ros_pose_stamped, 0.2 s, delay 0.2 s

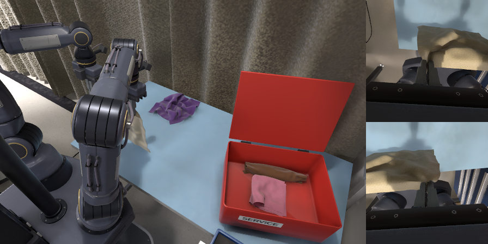R 334 -96 300, -12 -1 -99, 0 -100 1, 2. L 333 98 302, -12 0 -99, 0 -100 0, 2. Base. Camera -75 -577 868, 59 38 -72, 54 -84 0
right_pose: {position: {x: 0.3340, y: -0.0955, z: 0.3004}, orientation: {x: 0.998, y: 0.001, z: -0.061, w: 0.003}}
right_gripper: {position: 0.0023}
left_pose: {position: {x: 0.3329, y: 0.0980, z: 0.3018}, orientation: {x: 0.998, y: 0.002, z: -0.060, w: 0.000}}
left_gripper: {position: 0.0023}
base: {forward: 0.0000, left: 0.0000, turn_left: 0.000}

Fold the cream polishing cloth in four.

right_pose: {position: {x: 0.3342, y: -0.0979, z: 0.3009}, orientation: {x: 0.998, y: 0.006, z: -0.064, w: 0.000}}
right_gripper: {position: 0.0000}
left_pose: {position: {x: 0.3331, y: 0.1008, z: 0.3019}, orientation: {x: 0.998, y: 0.001, z: -0.060, w: 0.000}}
left_gripper: {position: 0.0002}
